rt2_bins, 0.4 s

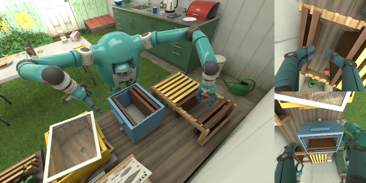R 451 -249 1060, -9 36 -93, -97 -22 1, 126, tips 0 -75 146, 12 74 146, -12 74 146. L 614 362 919, 15 5 -99, -88 -45 -16, 28, tips 0 23 146, 12 -22 147, -12 -22 147. Base. Camera 933 -159 1528, -68 21 -70, 37 93 -8

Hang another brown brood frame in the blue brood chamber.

0 128 128 128 128 128 128 0 128 128 128 128 128 128 128 128 128 155 167 111 130 127 88 198 128 128 128 128 128 128 128 128 128 128 128 128
